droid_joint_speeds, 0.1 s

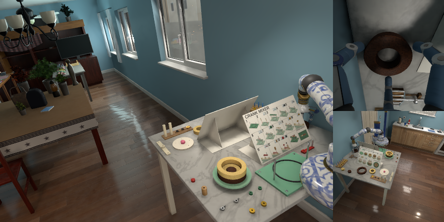R joints 71 68 -29 59 32 59 -121, 121 -607 34, 1 0 -100, 93 36 1, 104, tips 0 -60 146, 52 30 147, -52 30 147. Torso joints 586. Base. Camera 435 928 876, 36 -83 -41, -93 -33 -16

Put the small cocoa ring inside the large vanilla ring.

[0.01, 0.02, 0.01, -0.01, 0.00, -0.01, -0.01, 0.37, 0.000, 0.014, 0.000, 0.000, 0.000, 0.000, 0.000, 0.000, 0.000, 0.000, 0.000, 0.000, 0.00]
